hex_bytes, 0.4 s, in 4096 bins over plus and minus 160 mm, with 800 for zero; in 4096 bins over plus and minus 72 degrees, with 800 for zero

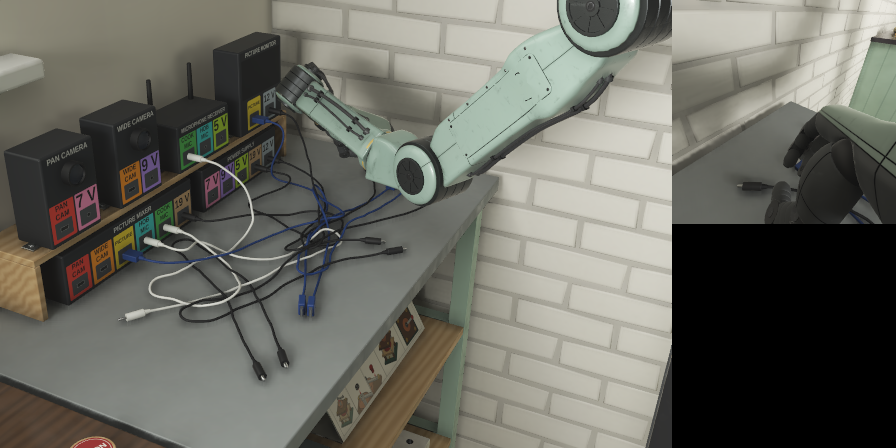R 78 653 1559, 4 85 53, 100 0 -7, 10, tips 22 35 129, 23 77 131, 8 52 89, -13 48 80. Base. Camera 707, 1 46 89, 100 -2 0

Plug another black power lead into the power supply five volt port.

86C81893A8AE7FD6E5E89800800800800800800800800800800800800800800800
